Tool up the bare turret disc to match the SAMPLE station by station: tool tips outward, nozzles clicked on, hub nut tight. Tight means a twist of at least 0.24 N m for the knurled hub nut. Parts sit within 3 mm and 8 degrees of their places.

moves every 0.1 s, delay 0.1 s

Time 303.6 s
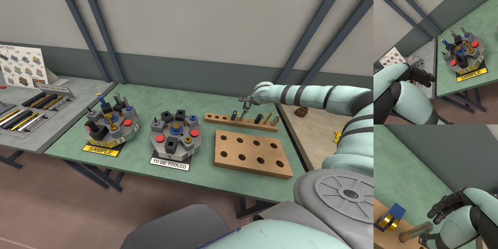C548 R590624384500600500531500595025t512521605i520558605m506558605e614549301 L406544257500600500533500406081t513510603i518411604m503410605e402517164 E481544

R500514499
R500509498
R500503498
hold
hold
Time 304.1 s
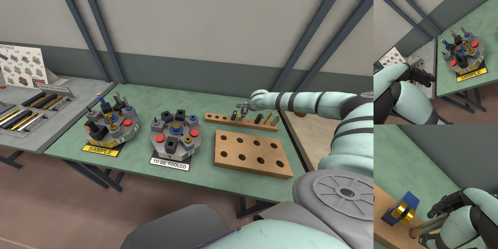C548 R591630383500600500531500595025t512521605i520558605m506558605e614552302 L406544257500600500533500406081t513510603i518411604m503410605e402517164 E481544

Rt500504500i500497500m500497500
Rt500506500i500495500m500494500
Rt500506500i500495500
Rt500505500i500494500m500494500
Rt500505500i500494500m500494500
Rt500504500i500494500m500494500
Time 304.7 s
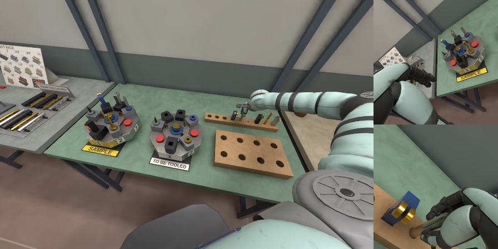C548 R591630383500600500531500595012t513527605i520552606m506551606e613552302 L406544257500600500533500406081t513510603i518411604m503410605e402517164 E481544

Rt500502499i500498499m500499499
Rt501507498i499498499m499498498
Rt501511496i499497498m499497497
Rt501512496i499495498m499495498
Ri499494498m500494498
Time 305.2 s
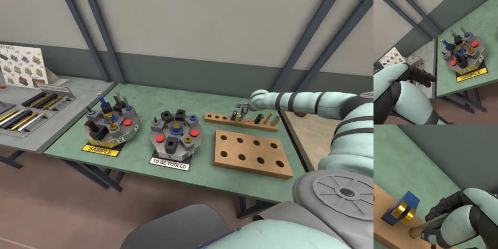C548 R591630383500600500531500595009t513528604i520550605m505550605e613552302 L406544257500600500533500406081t513510603i518411604m503410605e402517164 E481544

R500497499
R500492499
R499485499
R499476499
R500467499
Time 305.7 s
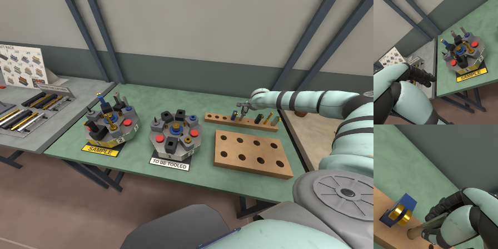C548 R590627383500600500531500595009t513529604i520550605m505550605e614549301 L406544257500600500533500406081t513510603i518411604m503410605e402517164 E481544

R499457498
R496450498
R488449496
R478451494
R466459492
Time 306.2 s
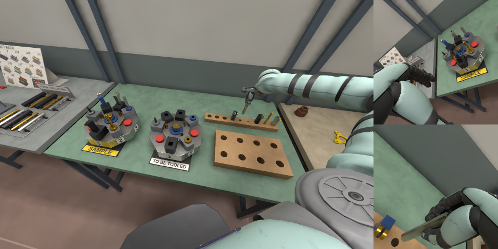C548 R587603383500600500531500595009t513529604i520550605m505550605e616540297 L406544257500600500533500406081t513510603i518411604m503410605e402517164 E481544

R456468490
R450479488e486495515
R447487487e482497519
R446493486e478499522
R445498486
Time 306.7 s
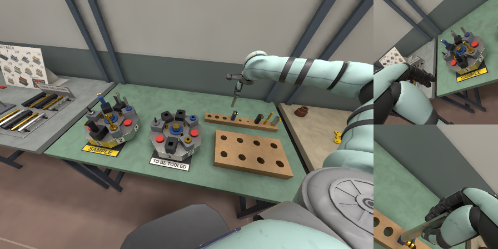C548 R561591377500600500531500595009t513529604i520550605m505550605e608538305 L406544257500600500533500406081t513510603i518411604m503410605e402517164 E481544

R446501487
R446504487
R447506486
R449508487
R453508488
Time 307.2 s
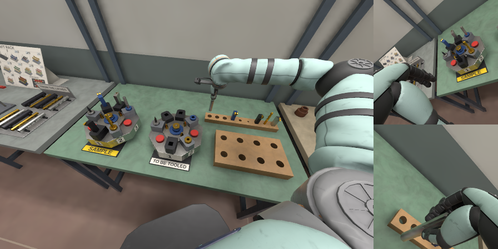C548 R531594370500600500531500595009t513529604i520550605m505550605e590540318 L406544257500600500533500406081t513510603i518411604m503410605e402517164 E481544

R460507489
R472504492
R484502495
R494501497
R500499498
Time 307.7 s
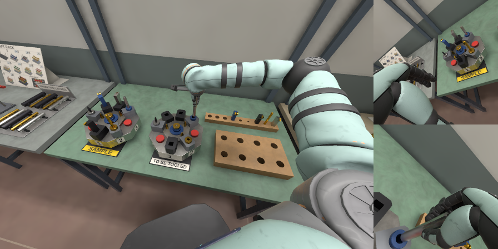C548 R515598366500600500531500595009t513529604i520550605m505550606e579542323 L406544257500600500533500406081t513510603i518411604m503410605e403517164 E481544

hold
hold
hold
hold
hold
R502498499
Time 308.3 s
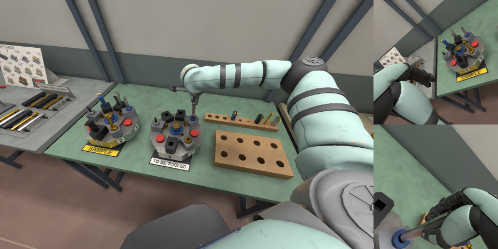C548 R515598366500600500531500595009t513529604i520550605m505550606e579542323 L406544257500600500533500406081t513510603i518411604m503410605e403517164 E481544

hold
R501498499
hold
hold
R500499499501500499500
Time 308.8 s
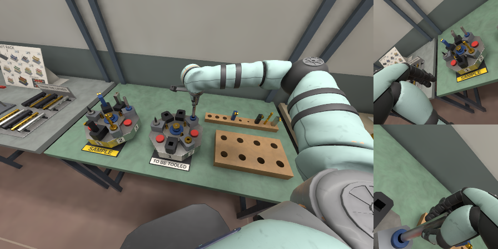C548 R515598366500600500531500595009t513529604i520550605m505550606e579542323 L406544257500600500533500406081t513510603i518411604m503410605e402517164 E481544

R499500498501500498500
R499500497501500498500
R500499498502500499500
hold
hold
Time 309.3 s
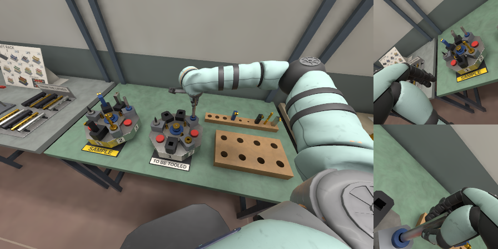C548 R515599366502600503531497595009t513529604i520550605m505550606e578542323 L406544257500600500533500406081t513510603i518411604m503410605e403517164 E481544

R501499498
R501500498
R500503499
R500505499
R501503499
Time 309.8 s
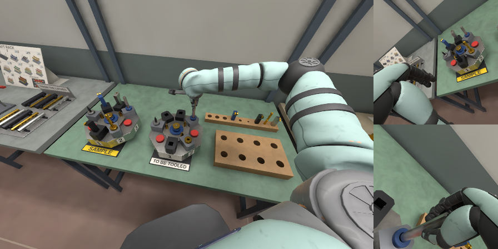C548 R515600365502600503531497595009t513529604i520550605m505550606e578543324 L406544257500600500533500406081t513510603i518411604m503410605e402517164 E481544

hold
hold
hold
R500504499
R500511499
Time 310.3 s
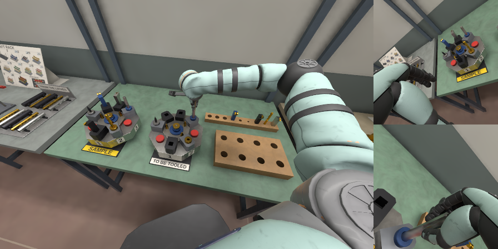C548 R515602365502600503531497595009t513529604i520550605m505550606e578544324 L406544257500600500533500406081t513510603i518411604m503410605e402517164 E481544

R501515499
R502517499
R501513499500500500500
R501507499
hold
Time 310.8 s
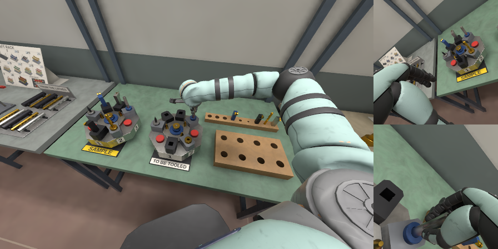C548 R515611365503600502531497595009t513529604i520550605m505550606e577548324 L406544257500600500533500406081t513510603i518411604m503410605e402517164 E481544

R500499498
R500498499
hold
R501498499t500507498i499495499m500496498
Rt500502499i500498499m500498499
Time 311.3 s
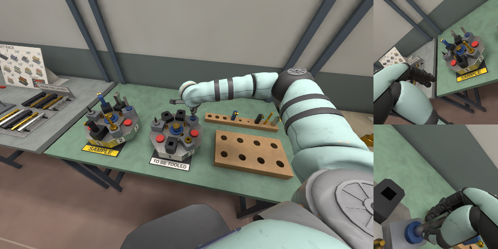C548 R515611365503600502531497595009t513528604i520550605m506550606e577549324 L406544257500600500533500406081t513510603i518411604m503410605e403517164 E481544

Rt500499500i500501500m500501500
Rt500499500i500502500
Rt500499500i500503500m500502500
Rt500498500i500503500m500503500
Rt500494500i500506500m500507500
hold
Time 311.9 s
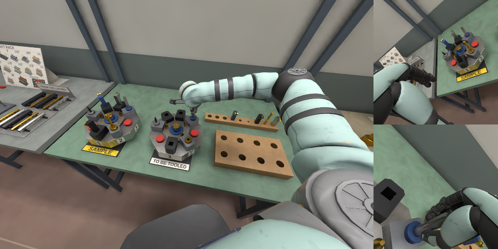C548 R515611365503600502531497595015t512526604i521553605m506553606e577549324 L406544257500600500533500406081t513510603i518411604m503410605e402517164 E481544

hold
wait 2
Ri499500500
R501498499
R501492499
R501483499
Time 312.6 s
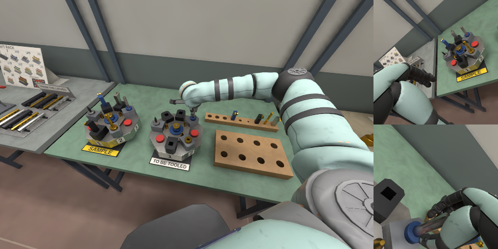C548 R515610365503600502531497595025t512521604i520558606m506558606e577548324 L406544257500600500533500406081t513510603i518411604m503410605e402517164 E481544

R503470499
R507461500500501500500t500502500i500498500m500498499
R519461501500504500500t501504500m500497499
R533465502499506500500t500502500m500498500
R546475504499508500500
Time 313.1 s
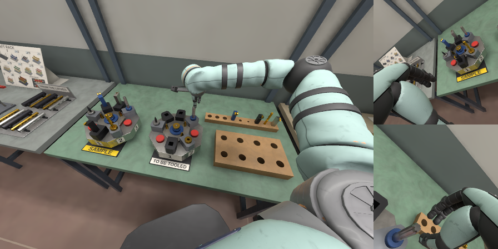C548 R521593366502600503535497594021t513523604i520556606m506556605e585538320 L406544257500600500533500406081t513510603i518411604m503410605e403517164 E481544

R556485506500510500500t500499500
R559494506500511500500
R560500505499511500500
R559504505499510500500
R558506505500511500500
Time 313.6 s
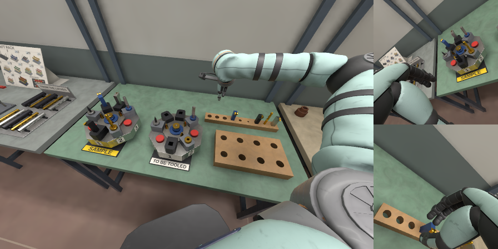C548 R551588369502600501552498586021t513522604i520556606m506556606e604536308 L406544257500600500533500406081t513510603i518411604m503410605e402517164 E481544

R558509505500511500500
R558511505500510500500
R557512505500510500500
R557514505500511500500
R557515504500511500500
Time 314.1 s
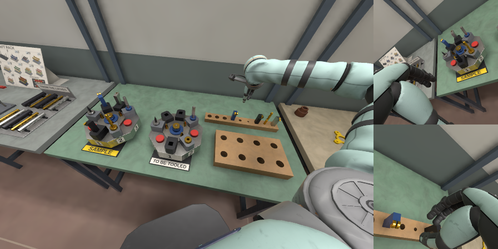C548 R584595373501600500568499573021t513522604i520556606m506556606e615537298 L406544258500600500533500406081t513510603i518411604m503410605e402517164 E481544

R556516504501510500500
R555518504501510500500
R554519504500510500500e503503497
R548519504500509500500e500503501
R540518503501507500500
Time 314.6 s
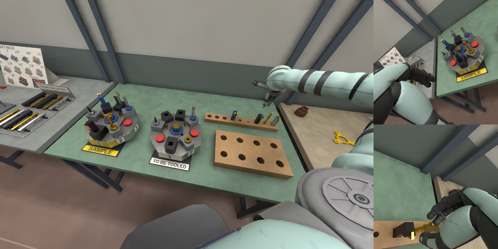C548 R614606376500600499581501558021t513522604i520556606m506556606e618539294 L406544258500600500533500406081t513510603i518411604m503410605e402517164 E481544

R527515502501505499500
R515510501
R506504500500501500500
R501500499
hold
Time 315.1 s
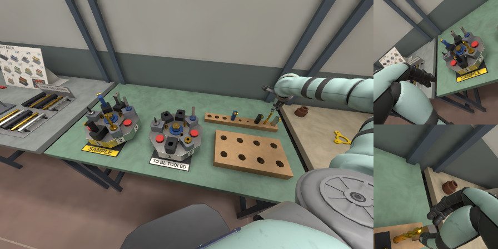C548 R626613377500600499585501553021t513522604i520556606m506556606e618542295 L406544258500600500533500406081t513510603i518411604m503410605e402517164 E481544

hold
hold
hold
R498498499
hold
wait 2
